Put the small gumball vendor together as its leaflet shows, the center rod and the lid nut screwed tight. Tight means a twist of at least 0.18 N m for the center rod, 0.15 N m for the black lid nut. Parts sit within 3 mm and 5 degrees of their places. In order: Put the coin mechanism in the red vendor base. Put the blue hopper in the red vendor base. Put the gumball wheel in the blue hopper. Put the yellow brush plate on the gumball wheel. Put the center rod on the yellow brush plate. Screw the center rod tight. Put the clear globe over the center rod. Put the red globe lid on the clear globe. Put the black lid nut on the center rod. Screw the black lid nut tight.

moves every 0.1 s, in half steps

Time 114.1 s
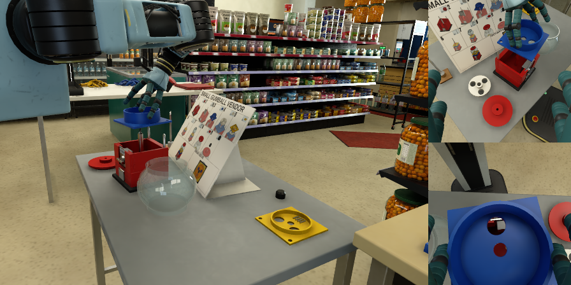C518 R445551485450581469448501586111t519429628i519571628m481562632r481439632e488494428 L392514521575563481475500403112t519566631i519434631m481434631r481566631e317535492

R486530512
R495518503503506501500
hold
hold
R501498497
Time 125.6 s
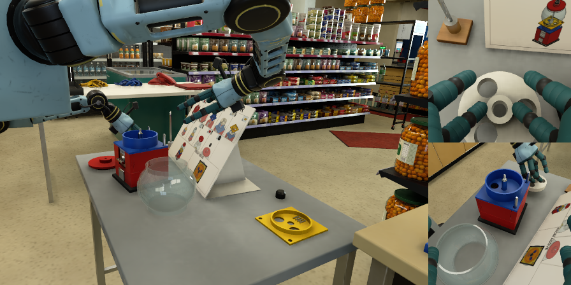C518 R493545458426554541549500587111t519426627i519573627m481573627r481426627e514484368 L436588533561573531544501410046t519531631i519469631m481480630r481521630e336558478

L471364472498562504500e451436580
L471358454499576506500e456426584
L474360438499584506500e472426583
L486368420499592506500e494438577
L497382405498596504500e520452571
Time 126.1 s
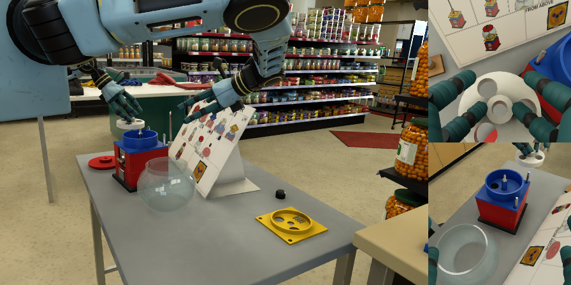C518 R493545459426554541549500587111t519426627i519573627m481573627r481426627e514484368 L432561522566575496493501400046t519531631i519469631m481480630r481521630e329545494

L515402388498596501500e550470565
L533422378497594499500e574488558
L551450373496588498500e597504545
L562474375495580496500e609516532
L562498392494568495500
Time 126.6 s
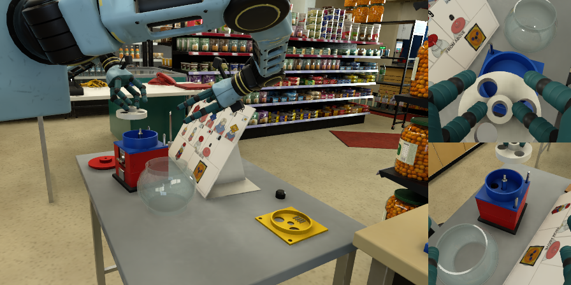C518 R493545459427554541549500587111t519426627i519573627m481573627r481426627e514484369 L440549497552575458437500423046t519531631i519469631m481480630r481521630e343542504

L554516412494554495500
L538528442497540495500
L524534464498530497500
L510526483
hold
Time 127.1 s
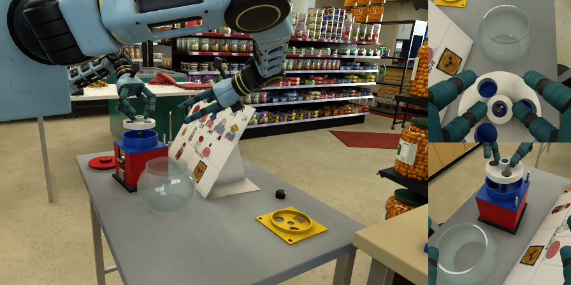C518 R493545458427554541549500587111t519426627i519573627m481573627r481426627e514484368 L447554487541573445420500441046t519531631i519469631m481480630r481521630e355545505

hold
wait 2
L499500498
L499504498
L499510498501502497500
L499512498
